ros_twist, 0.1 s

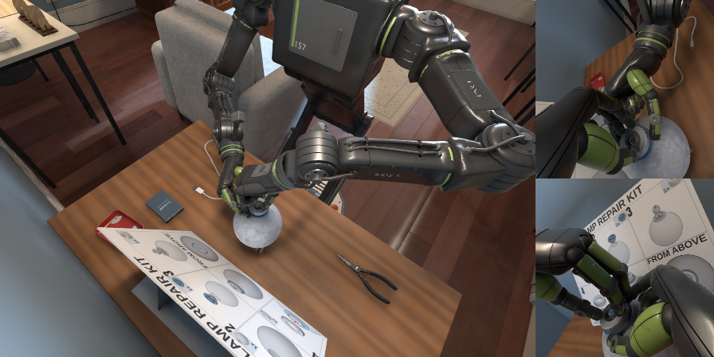R 474 96 145, 10 96 -25, 99 -9 6, 28, tips 14 17 124, 14 74 125, 6 45 63, -10 43 56, -22 42 51. L 472 104 171, 6 5 -100, -23 97 3, 21, tips 16 -29 125, 24 -65 126, 6 -65 126, -10 -41 66, -21 -39 59. Base. Camera 737 298 699, -50 -33 -80, -60 80 5

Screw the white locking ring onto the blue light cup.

right_twist: {linear: {x: 0.000, y: 0.000, z: 0.000}, angular: {x: 0.00, y: 0.00, z: 0.00}}
right_gripper: {position: 0.013}
right_thumb: {thumb_x: 0.000, thumb_y: 0.000, thumb_z: 0.000}
right_index: {index_x: 0.000, index_y: 0.000, index_z: 0.000}
right_middle: {middle_x: 0.000, middle_y: 0.000, middle_z: 0.000}
right_ring: {ring_x: 0.000, ring_y: 0.000, ring_z: 0.000}
right_little: {little_x: 0.000, little_y: 0.000, little_z: 0.000}
left_twist: {linear: {x: -0.001, y: -0.008, z: 0.000}, angular: {x: 0.09, y: 0.06, z: -1.84}}
left_gripper: {position: 0.020}
left_thumb: {thumb_x: -0.007, thumb_y: -0.002, thumb_z: -0.013}
left_index: {index_x: 0.000, index_y: 0.000, index_z: 0.000}
left_middle: {middle_x: 0.000, middle_y: 0.000, middle_z: 0.000}
left_ring: {ring_x: 0.000, ring_y: 0.000, ring_z: 0.000}
left_little: {little_x: 0.000, little_y: 0.000, little_z: 0.000}
cmd_vel: {linear: {x: 0.000, y: 0.000}, angular: {z: 0.00}}
